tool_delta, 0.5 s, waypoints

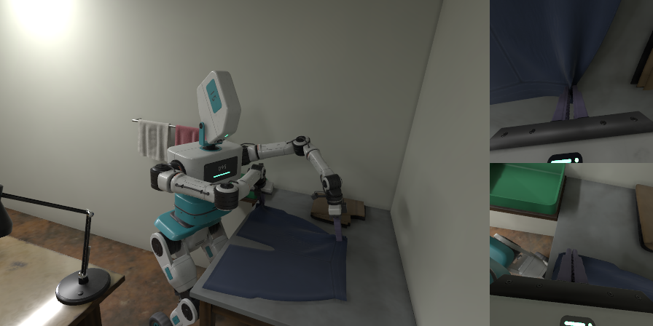R 132 680 1379, 18 84 52, 95 0 -33, 3. L 459 703 1123, 25 97 -8, 32 -1 95, 9. Base. Camera 751, 2 32 95, 100 -6 0

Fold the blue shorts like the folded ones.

R513505449500516500503 L496493486502494499495 B500500500
